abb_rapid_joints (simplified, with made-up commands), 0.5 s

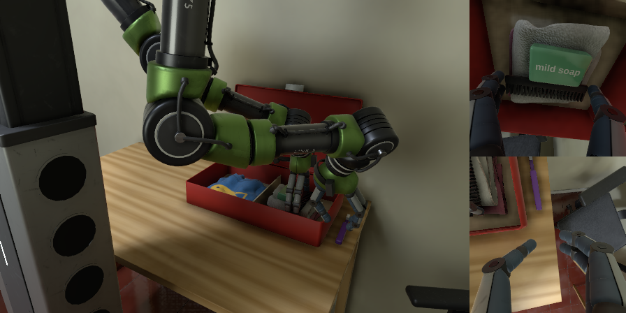R joints 39 -15 106 32 -105 44, 351 -355 117, 25 -11 -96, 10 -99 14, 36, tips 0 -27 146, 12 26 147, -12 26 147. L joints -52 31 37 -43 -53 -94, 478 -199 58, 0 -7 -100, 98 19 -1, 126, tips 0 74 145, 12 -74 146, -12 -76 146. Torso joints 766. Base. Camera -294 -544 527, 74 56 -39, 61 -79 2
T_ROB_R: MoveAbsJ [39.0,-14.9,105.6,31.8,-104.6,43.6], v10, fine, tool0;
T_ROB_R: g_MoveTo 35.7;
T_ROB_R: Set_thumb [0.0,-26.9,145.7];
T_ROB_R: Set_index [11.5,26.2,146.7];
T_ROB_R: Set_middle [-11.5,25.8,146.8];
T_ROB_L: MoveAbsJ [-51.9,31.0,37.0,-42.6,-52.8,-93.8], v10, fine, tool0;
T_ROB_L: g_MoveTo 126.1;
T_ROB_L: Set_thumb [0.0,74.2,145.2];
T_ROB_L: Set_index [11.5,-74.3,146.2];
T_ROB_L: Set_middle [-11.5,-75.6,145.7];
Set_torso [765.9];
Set_base [0.0,0.0,0.0];

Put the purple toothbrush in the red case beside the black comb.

T_ROB_R: g_MoveTo 35.5;
T_ROB_R: Set_thumb [0.0,-27.1,145.7];
T_ROB_R: Set_index [11.5,26.7,146.7];
T_ROB_R: Set_middle [-11.5,26.4,146.9];
T_ROB_L: MoveAbsJ [-51.9,30.1,39.5,-41.7,-54.0,-95.2], v20, fine, tool0;
T_ROB_L: g_MoveTo 125.5;
T_ROB_L: Set_thumb [0.0,80.6,142.5];
T_ROB_L: Set_index [11.5,-79.9,143.6];
T_ROB_L: Set_middle [-11.5,-80.0,143.2];
Set_base [0.2,0.0,0.0];
